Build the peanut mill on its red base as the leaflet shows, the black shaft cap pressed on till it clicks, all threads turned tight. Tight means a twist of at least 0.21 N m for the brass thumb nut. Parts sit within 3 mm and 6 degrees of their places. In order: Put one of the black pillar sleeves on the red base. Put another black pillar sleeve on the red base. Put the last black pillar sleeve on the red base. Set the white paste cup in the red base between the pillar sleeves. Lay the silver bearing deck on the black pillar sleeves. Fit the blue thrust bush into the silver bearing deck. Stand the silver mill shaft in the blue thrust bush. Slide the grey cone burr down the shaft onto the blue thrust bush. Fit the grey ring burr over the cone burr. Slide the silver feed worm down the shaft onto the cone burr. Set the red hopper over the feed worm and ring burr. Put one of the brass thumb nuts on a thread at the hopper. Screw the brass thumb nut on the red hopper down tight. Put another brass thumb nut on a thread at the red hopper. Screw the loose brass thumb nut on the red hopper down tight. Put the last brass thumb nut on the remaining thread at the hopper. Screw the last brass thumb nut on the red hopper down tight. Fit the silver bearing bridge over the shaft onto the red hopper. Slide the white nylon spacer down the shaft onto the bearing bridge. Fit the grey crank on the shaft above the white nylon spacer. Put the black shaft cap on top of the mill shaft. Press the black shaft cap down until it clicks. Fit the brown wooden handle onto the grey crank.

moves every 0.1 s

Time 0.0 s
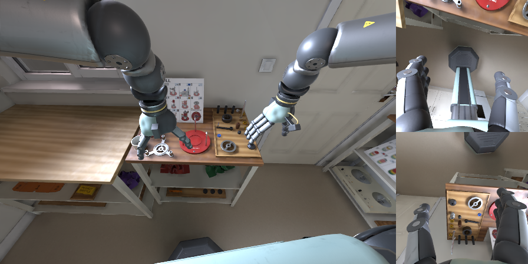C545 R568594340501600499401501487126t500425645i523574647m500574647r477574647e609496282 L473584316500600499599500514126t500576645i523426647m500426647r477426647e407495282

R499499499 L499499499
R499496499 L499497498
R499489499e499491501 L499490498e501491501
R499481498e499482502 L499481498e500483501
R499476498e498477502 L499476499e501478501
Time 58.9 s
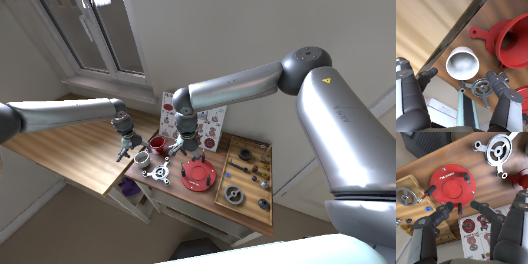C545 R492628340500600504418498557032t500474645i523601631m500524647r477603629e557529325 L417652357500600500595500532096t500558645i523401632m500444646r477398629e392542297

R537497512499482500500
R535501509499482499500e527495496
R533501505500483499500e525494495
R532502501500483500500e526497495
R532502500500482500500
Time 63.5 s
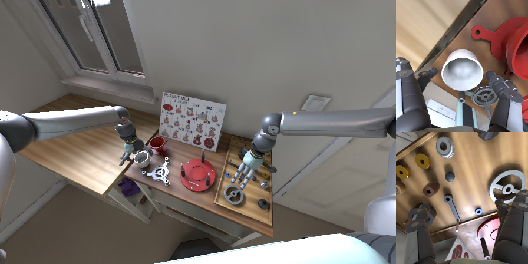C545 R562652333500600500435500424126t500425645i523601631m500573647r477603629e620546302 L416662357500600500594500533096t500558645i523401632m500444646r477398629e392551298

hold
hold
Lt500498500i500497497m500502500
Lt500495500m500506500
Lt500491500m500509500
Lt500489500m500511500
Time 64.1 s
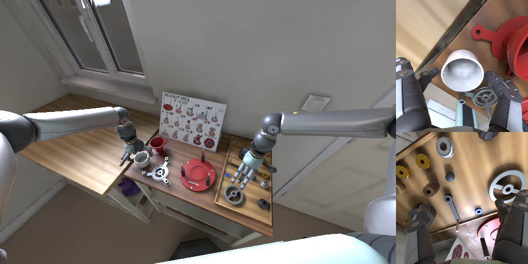C545 R562652333500600500435500424126t500425645i523601631m500573647r477603629e620546302 L416662357500600500594500533088t500554645i523401633m500449646r477398629e392551298

Lm500512500
Lt500493500m500506500
Lt500505500
Lt500499501i500498498m500511500r500503503
Lt500493500i500501501m500518498r500506505
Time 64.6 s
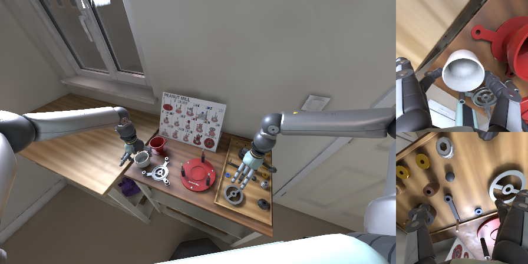C545 R562652333500600500435500424126t500425645i523601631m500573647r477603629e619546302 L416662357500600500594500533076t500551645i523402633m500458647r477398630e392551298

Lt500488500i500504503m500519498
Lt500483499i500506504m500521497r500506505
Lt500483499i500506504r500506505
Li500507504r500507505
Li500507504m500521497r500507505
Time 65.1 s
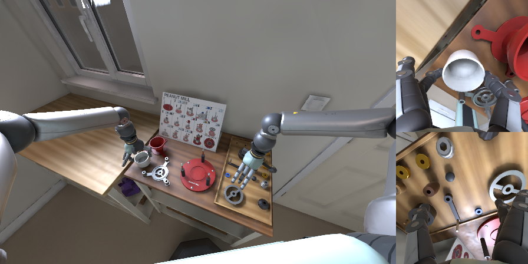C545 R562652333500600500435500424126t500425645i523601631m500573647r477603629e619546302 L416662357500600500594500533073t500549645i523410639m500459646r477408638e392551298

Lt500485499i500507504
Rt500502500i500502498m500499500 L500498499i500507504r500505503
Rt500506500m500495500 L500491499i500507504
Rt500509500m500492500 L500480499
Rt500511500m500490500 L500465498i500504502r500504502
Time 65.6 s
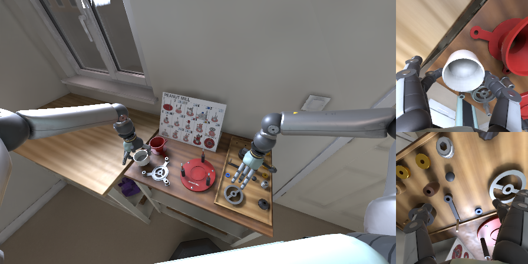C545 R562653333500600500435500424118t500431645i523600631m500567647r477603629e620546302 L416656357500600500594500533073t500549645i523420644m500458647r477414641e391548297

Rt500511500m500490500 L501453498
Rt500509500m500490500 L505448497500499500500
Rt500507500m500490500 L512449495500498500500i500502500r500503502
Rt500505500m500490500 L525458492500495500500
Rt500506499m500490499 L538468489500493500500
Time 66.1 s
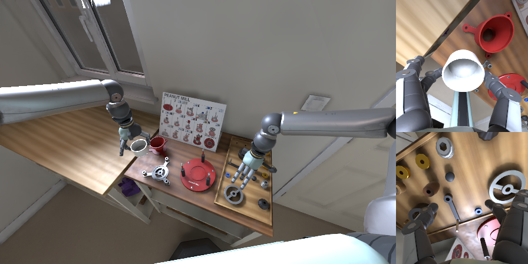C545 R562652333500600500435500424092t500443646i523600631m500552647r477603629e620546302 L425631355500600501592500539073t500549645i523423645m500458647r477418644e389535294

Rt500506499m500490498 L547481487499492500500e519488510
Rt500507500m500489494 L551489487499491500500m500523496r500499499e526486513
Rt500508500m500489490 L553492486500490500500e527488513
Rt500509499m500489487 L553493485500490500500
Rt500509496m500490489 L552492486500490500500r500501500e530493513
